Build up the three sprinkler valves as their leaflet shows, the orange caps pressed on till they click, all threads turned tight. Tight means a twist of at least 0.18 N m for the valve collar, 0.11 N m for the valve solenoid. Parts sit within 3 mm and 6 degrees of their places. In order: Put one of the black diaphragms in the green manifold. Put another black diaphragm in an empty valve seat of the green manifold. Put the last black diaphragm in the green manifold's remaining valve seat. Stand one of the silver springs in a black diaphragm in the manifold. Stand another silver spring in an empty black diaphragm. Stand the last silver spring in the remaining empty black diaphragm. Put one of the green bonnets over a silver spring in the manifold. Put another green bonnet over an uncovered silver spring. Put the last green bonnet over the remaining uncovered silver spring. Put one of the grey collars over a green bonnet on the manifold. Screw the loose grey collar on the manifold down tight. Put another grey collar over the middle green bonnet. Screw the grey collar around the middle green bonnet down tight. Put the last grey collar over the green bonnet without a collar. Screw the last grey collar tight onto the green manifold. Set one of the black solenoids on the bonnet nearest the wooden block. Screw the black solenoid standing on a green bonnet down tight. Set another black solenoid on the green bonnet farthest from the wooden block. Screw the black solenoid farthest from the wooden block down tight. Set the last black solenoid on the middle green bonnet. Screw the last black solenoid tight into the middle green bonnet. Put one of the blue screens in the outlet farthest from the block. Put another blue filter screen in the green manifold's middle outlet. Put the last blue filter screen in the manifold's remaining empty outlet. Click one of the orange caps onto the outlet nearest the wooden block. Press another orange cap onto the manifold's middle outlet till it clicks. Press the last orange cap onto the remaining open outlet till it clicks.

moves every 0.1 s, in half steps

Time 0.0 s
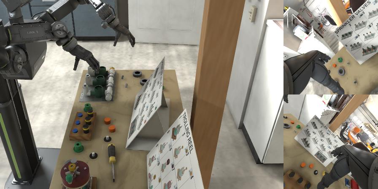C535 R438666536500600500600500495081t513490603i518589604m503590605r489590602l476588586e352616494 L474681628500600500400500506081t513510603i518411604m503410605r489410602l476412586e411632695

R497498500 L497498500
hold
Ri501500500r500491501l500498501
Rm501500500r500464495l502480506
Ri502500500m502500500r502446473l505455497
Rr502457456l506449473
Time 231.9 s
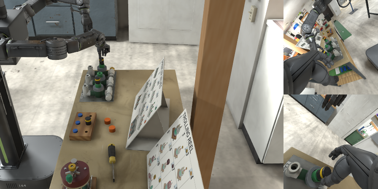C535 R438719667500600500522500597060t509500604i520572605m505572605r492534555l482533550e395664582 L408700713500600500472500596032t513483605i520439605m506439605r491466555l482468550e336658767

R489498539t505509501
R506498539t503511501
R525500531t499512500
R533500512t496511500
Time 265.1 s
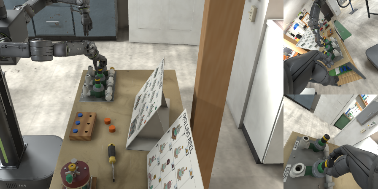C535 R437721633498600498557503582022t513526604i520560605m505561605r492534555l482533549e386654555 L408700713500600500472500596032t513483605i520439605m506439605r491466555l482468550e337659767

R497498488498542499500t502524489i498486496m499486495
R495498486498550499500t502523490l501500498
R495498486498558499500t502525489i498485496m499485495r500500498l501500498
R494498488498566499500t502524489i498484495m500484494r500500498
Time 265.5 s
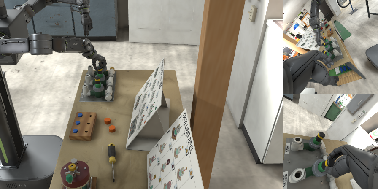C535 R436721633498600498577503564020t513528604i521560605m505562605r492534552l483533547e386648557 L408700714500600500472500596032t513483605i520439605m506439605r491466555l482468550e336659767

R493498490498572499500r500500498l500500498
R494498491500576497500t504522490r500500498l500500498
R494498491498578496500e514490542
R493496492497578498500r500500498l500501498
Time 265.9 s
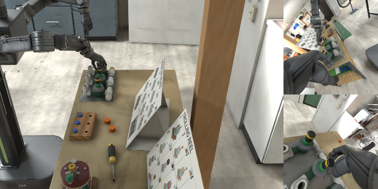C535 R436721633498600499596502528019t511529603i523560605m506563605r492534550l483533545e387646560 L408700714500600500472500596032t513483605i520439605m506439605r491466555l482468550e337659767

R493496492497578498500
R493496492497576498500
R493496490498556499500t507521490i494484495m499482493r499501499l500501499
R494496488498534499500t510521490
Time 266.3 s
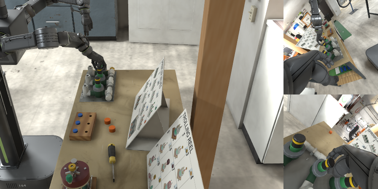C535 R436721634498600499600502494019t508530603i523559605m507563605r492534548l482534543e389646568 L408700714500600500472500596032t513483605i520439605m506439605r491466555l482468550e337659767

R496498495500498500500
Rt512521490i495484495r500501499
hold
Rt513522490r500501499l500501500
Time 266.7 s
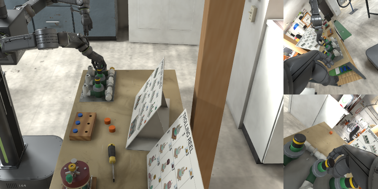C535 R436721634499600500600501497019t509529603i523559605m507562605r492535547l482535543e389646568 L408700713500600500472500596032t513483605i520439605m506439605r491466555l482468550e337659767

R495496494500502500500
Rt512521491m498484494
R499496494500502500500t506510497i497493499m499492498
R506498495500498500500t500499500i500501500m501500500l500499500
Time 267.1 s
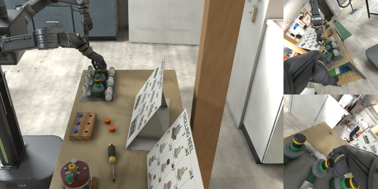C535 R436721634499600500600501497020t509528603i523559605m507562605r491536547l482535543e389646568 L408700713500600500472500596032t513483605i520439605m506439605r491466555l482468550e337659767

R508498496m500501500
R506498495t500499500i500502500m500502500
Rt500500499i500502500m500503500
Rt500499499i500504500m500505500
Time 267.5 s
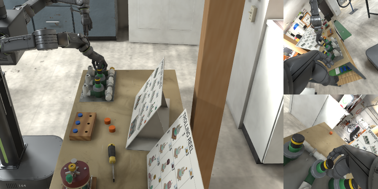C535 R437721633499600500600501498027t509523604i523562605m507565605r491535547l481534543e389647568 L408700713500600500472500596032t513483605i520439605m506439605r491466555l482468550e337659767

R500496500t501489500i499507500m499507500r500499504l500500502
R498492499t503487500i498505500m499504500r500499503l501499503
R497484498500498500500t504489500i498502500m499501500r500499506l501499505
R497472498500494500500t502496500m499498500l500500503
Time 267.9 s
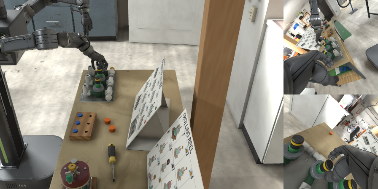C535 R437720634499600500600501499044t512511604i521567605m506570605r492534552l482533547e389646568 L408700713500600500472500596032t513483605i520439605m506439605r491466555l482468550e337659767

R496450485500486500500t501500501m499497500r500500504l500500503e484470478
R494428468500478500500
R487424436500472500500
R481434404500466500500i499500500r500500501
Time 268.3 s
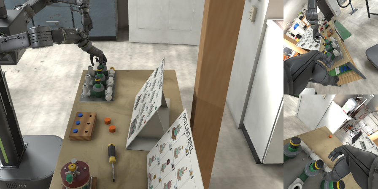C535 R436710628499600499599501510042t512512605i520567605m505567605r492534555l482534549e385641561 L408700713500600500472500596032t513483605i520439605m506439605r491466555l482468550e337659767

R477456379502464501500l500500501e427494372
R477476366502462501500e417510367
R476492361502462501500e412524376
R473502361500462500500l501499500e408536385
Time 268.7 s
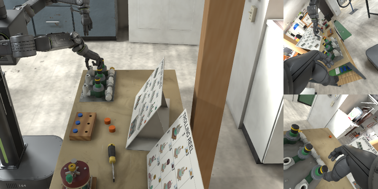C535 R433706607499600499595501531042t512512605i520567605m505567605r492534555l482533550e373641541 L408700713500600500472500596032t513483605i520439605m506439605r491466555l482468550e337659767

R473512361500462500500e403548392
R475518362501462498500e403568402
R476522361501462498500e404566417
R476526361500464500500e406562431
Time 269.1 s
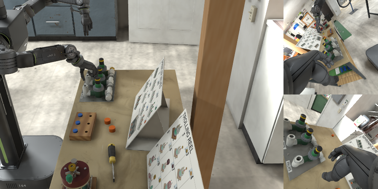C535 R429709585500600500587500550042t512512605i520567605m505567605r492534555l482533550e357650524 L408700713500600500472500596032t513483605i520439605m506439605r491466555l482468550e337659767

R475530362500464500500
R475532365500462500500
R475536365500462500500
R475538365498462499500
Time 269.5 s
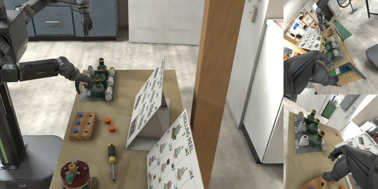C535 R426714563499600500575500566042t512512605i520567605m505567605r492534555l482533550e344660516 L408700713501600500472500596032t513483605i520439605m506439605r491466555l482468550e337659767

R477540366498462499500
R477542366498462499500
R477546369500460500500
R476550371501462498500e503508502
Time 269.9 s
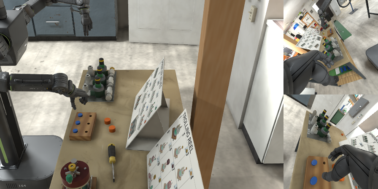C535 R422721542499600500559500580042t512512605i520567605m505567605r492534555l482533550e338665514 L408700713501600500472500596032t513483605i520439605m506439605r491466555l482468550e337659767

R478556377501462498500
R480558386500464497500
R483556411498470499500
R488546442498478499500
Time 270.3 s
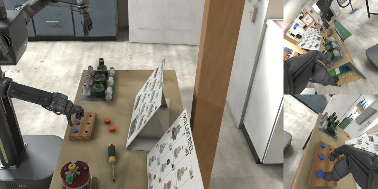C535 R419730525500600502543499590042t512512605i520567605m505567605r492534555l482533550e342666515 L408700713500600500472500596032t513483605i520439605m506439605r491466555l482468550e337659767

R494532468
R495516486
R496506495497496500500
hold
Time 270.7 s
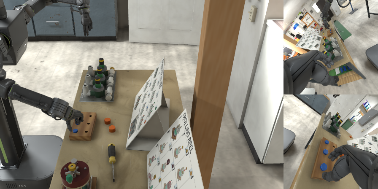C535 R419734522500600501540499592042t512512605i520567605m505567605r492534555l482533550e344667516 L408700713500600500472500596032t513483605i520439605m506439605r491466555l482468550e337659767

hold
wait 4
R498498503
hold
hold
